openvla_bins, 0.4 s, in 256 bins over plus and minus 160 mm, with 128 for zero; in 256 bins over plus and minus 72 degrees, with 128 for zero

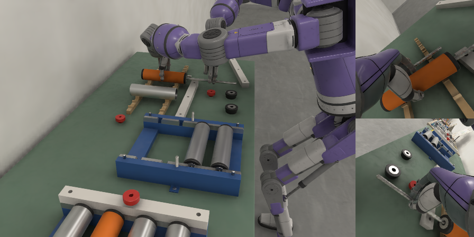R 144 -164 1260, -6 85 52, -16 51 -85, 5, tips 16 38 124, 24 59 125, 6 58 124, -10 43 55. L -59 -189 1297, -1 86 51, -24 50 -83, 42, tips 15 -18 125, 22 -74 125, 3 -74 125, -13 -74 121. Base. Camera 1345, 1 -86 -51

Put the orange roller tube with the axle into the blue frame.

126 128 128 128 128 128 0 128 128 128 128 128 128 128 128 128 128 128 128 128 128 128 128 128 128 70 128 128 128 128 128 128 128 128 128 128 128 128 128 128 128
